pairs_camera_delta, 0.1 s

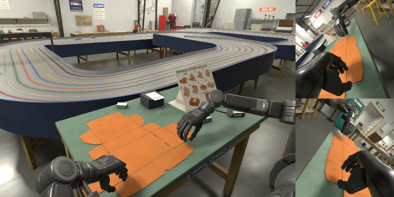R 181 179 797, -28 93 25, -82 -9 -56, 29, tips 15 25 125, 21 69 125, 4 69 126, -12 70 122, -28 72 109. L -99 274 579, 19 77 61, -61 58 -54, 29, tips 15 -25 124, 21 -69 126, 4 -69 125, -12 -70 122, -28 -72 109. Base. Camera 534, 1 -91 -42

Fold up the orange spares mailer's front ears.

R: position x=+0 y=+5 z=+3 grip=+1 thumb thumb_x=+0 thumb_y=+0 thumb_z=+0 index index_x=+0 index_y=+0 index_z=+0 middle middle_x=+0 middle_y=+0 middle_z=+0 ring ring_x=+0 ring_y=+0 ring_z=+0 little little_x=+0 little_y=+0 little_z=+0 | L: position x=+1 y=+5 z=+4 grip=+1 thumb thumb_x=+0 thumb_y=+0 thumb_z=+0 index index_x=+0 index_y=+0 index_z=+0 middle middle_x=+0 middle_y=+0 middle_z=+0 ring ring_x=+0 ring_y=+0 ring_z=+0 little little_x=+0 little_y=+0 little_z=+0 | base forward=+0 left=+0 turn_left=+0.0
